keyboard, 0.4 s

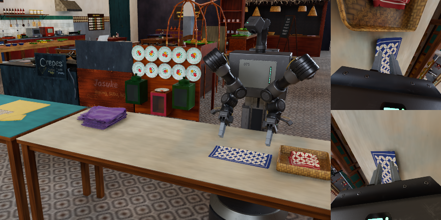R 306 615 1554, -28 79 -55, 35 61 71, 22. L 528 617 1441, -29 80 -53, -41 -60 -68, 21. Base. Camera 689, 0 29 96, 100 0 0

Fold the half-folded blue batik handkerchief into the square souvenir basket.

L> a1
